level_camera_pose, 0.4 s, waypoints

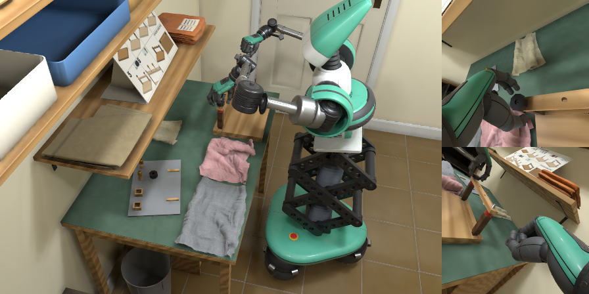R 132 1123 1913, -40 86 -32, -68 -51 -53, 0, tips 35 65 102, 20 42 64, 5 40 64, -10 38 59, -22 37 55. L 4 1109 1511, -1 100 0, 99 1 15, 50, tips 15 -14 124, 24 -79 125, 6 -79 125, -10 -40 66, -22 -39 60. Base. Camera 1286, 0 67 74, 100 0 0
R533781728460586468432449447000t500500500i500500500m500500500r500500500l500500500 L501777628499600500599501515050t500500500i500500500m500500500r500500500l500500500 B500500500

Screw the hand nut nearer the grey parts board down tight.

Rt500500501r500499500 L501777628500600500594500535050t500501500m500501500r500500499l500500499
